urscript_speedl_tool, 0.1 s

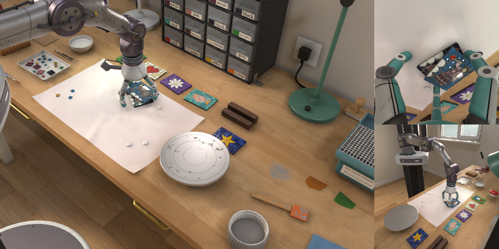R -140 781 945, 0 100 0, 61 0 79, 99, tips 0 -54 123, 50 29 123, -50 29 123. Camera 1561, 2 69 72, 100 -2 0

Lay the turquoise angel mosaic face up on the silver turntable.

speedl(in_tool([0.000, 0.000, 0.000, 0.00, 0.00, 0.00]), a=5)
rq_move(71)
set_thumb([0.000, -0.022, 0.004])
set_index([0.000, 0.000, 0.000])
set_middle([0.000, 0.000, 0.000])
